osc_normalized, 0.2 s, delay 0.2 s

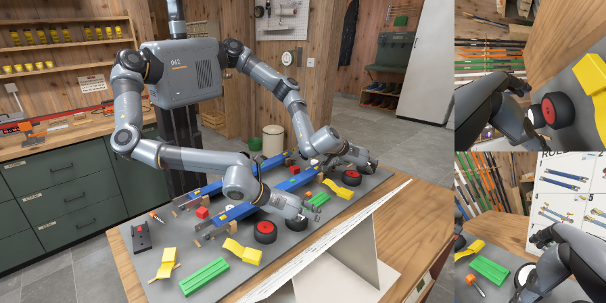R 643 21 88, -17 69 -71, 97 24 0, 96, tips 17 -13 122, 29 106 123, 6 107 125, -13 40 67. L 627 361 88, -35 61 -71, -87 -49 0, 96, tips 17 13 122, 29 -106 123, 6 -107 125, -13 -40 67. Base. Camera 1001 -461 576, -74 50 -45, 59 81 -6

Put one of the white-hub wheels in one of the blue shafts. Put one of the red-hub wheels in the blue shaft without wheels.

[-0.002, -0.002, -0.001, 0.000, 0.000, 0.000, -1.00, 0.000, 0.000, 0.000, 0.000, 0.000, 0.000, 0.000, 0.000, 0.000, 0.000, 0.000, 0.000, 0.002, 0.000, -0.002, 0.000, 0.000, 0.000, -1.00, 0.000, 0.000, 0.000, 0.000, 0.000, 0.000, 0.000, 0.000, 0.000, 0.000, 0.000, 0.000, 0.000, 0.000, 0.000]
